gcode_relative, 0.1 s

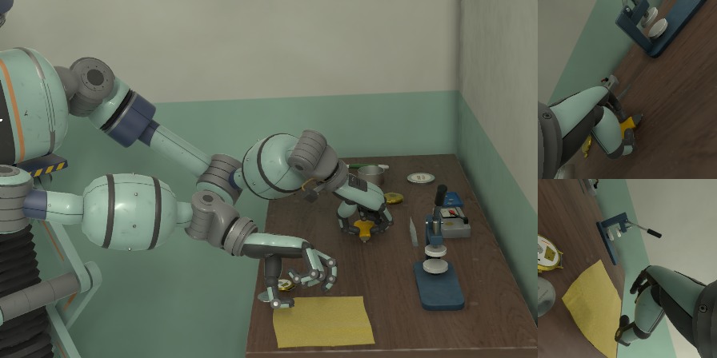R 708 219 44, 65 -12 -75, 54 78 33, 29, tips 16 17 107, 16 78 108, 6 43 74, -10 40 66. L 552 521 9, -23 22 -95, -71 -70 0, 9, tips 18 -30 107, 18 -62 108, 7 -45 63, -10 -42 56. Camera 1538 -554 680, -71 61 -35, 66 75 -6

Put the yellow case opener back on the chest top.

T1 G91 G1 X0.0 Y0.0 Z0.0 A0.0 B0.0 C0.0 S29.1
T2 G91 G1 X0.1 Y0.0 Z-1.0 A0.0 B0.0 C0.0 S0.0
